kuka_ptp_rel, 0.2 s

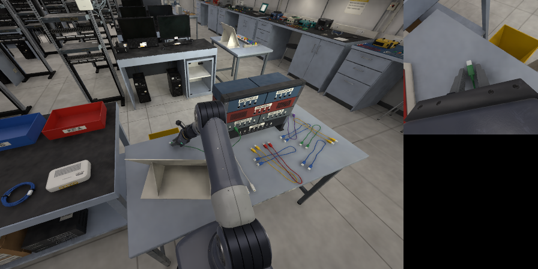R joints 7 70 63 65 45 -113, 699 64 19, 39 59 -71, 84 -54 1, 26. Torso joints 525. Base. Head -20 45. Camera 18 125 753, 66 -24 -71, -34 -94 0

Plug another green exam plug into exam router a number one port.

PTP_REL {A1 -0.09, A2 0.03, A3 -0.04, A4 -0.07, A5 -0.02, A6 0.14}
GRIP(0.3)
